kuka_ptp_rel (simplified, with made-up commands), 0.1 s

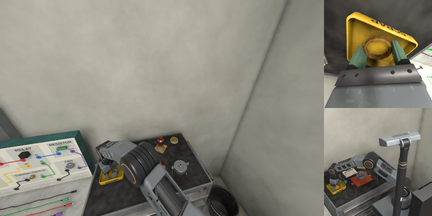R joints -37 47 75 0 58 2, 506 333 25, -1 0 -100, -57 82 1, 65. Torso joints 575. Base. Camera 28 143 673, 86 -23 -46, -25 -97 0

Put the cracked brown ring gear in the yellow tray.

GRIP(75.9)
